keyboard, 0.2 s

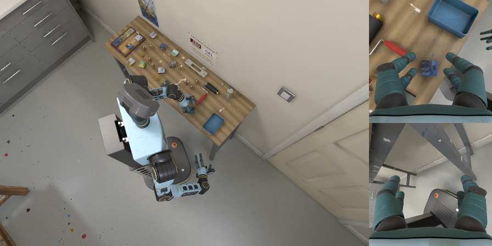R 51 1632 260, 6 54 84, 55 69 -48, 112, tips 19 -66 131, 19 66 131, -19 66 131, -19 -66 131. L -21 1416 590, 52 85 -11, -21 0 -98, 57, tips 19 36 131, 19 -36 131, -19 -37 131, -19 37 132. Base. Camera 2324, -5 95 32, 100 5 0

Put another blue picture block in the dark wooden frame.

L> d2 f17 w1 x1
